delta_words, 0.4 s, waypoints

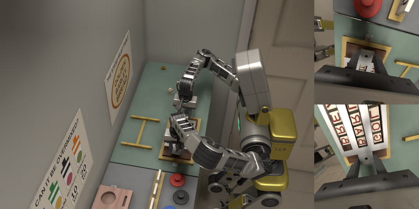R 117 1325 1226, 0 100 0, -98 0 21, 40. L 69 1325 1006, 0 100 0, -98 0 21, 40. Base. Camera 1382, -1 71 70, 100 2 0

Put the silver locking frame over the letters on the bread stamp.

R down 15 tipaway 0 close 10 L right 1 down 15 tipaway 0 close 10 B500500500
